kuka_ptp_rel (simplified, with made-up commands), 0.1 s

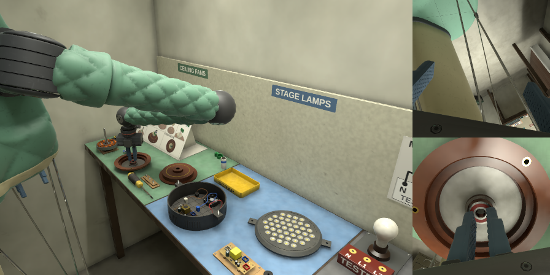R joints 67 27 -101 111 63 -78 -119, 580 26 38, 0 0 -100, 47 -89 0, 14. L joints -43 34 6 132 71 -85 42, 243 278 -7, -16 -65 -74, 51 -70 50, 110. Torso joints 869. Base. Camera -295 -895 679, 79 46 -41, 50 -87 -2

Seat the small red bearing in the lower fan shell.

R: PTP_REL {A1 -0.10, A2 -0.04, A3 -0.06, A4 -0.19, A5 -0.09, A6 0.12, A7 -0.09}
